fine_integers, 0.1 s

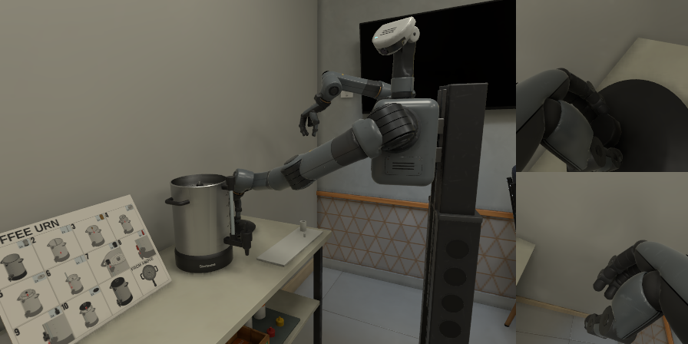R 400 -338 397, 1 -1 -100, 87 -50 1, 30, tips 16 23 124, 26 70 125, 6 70 125, -13 40 66. L 689 -114 53, 0 0 -100, -85 53 0, 44, tips 17 -16 124, 26 -76 125, 6 -77 124, -13 -40 66. Base. Camera 116 1163 539, 33 -92 -20, -94 -33 -3
40016,-33803,39750,27121,15705,44,3045,1642,2323,12375,2565,7034,12463,560,7002,12452,-1311,4025,6644,68914,-11381,5335,-15271,27439,28,4433,1672,-1583,12362,2623,-7637,12450,560,-7695,12448,-1310,-4008,6636,0,0,0

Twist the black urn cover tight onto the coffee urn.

40020,-33806,39747,27120,15704,44,3072,1664,2266,12341,2577,7037,12461,560,6936,12453,-1333,4032,6580,68918,-11381,5333,-15272,27439,31,3631,1672,-1984,12362,2623,-7137,12450,560,-7195,12448,-1312,-4008,6645,0,1,-1
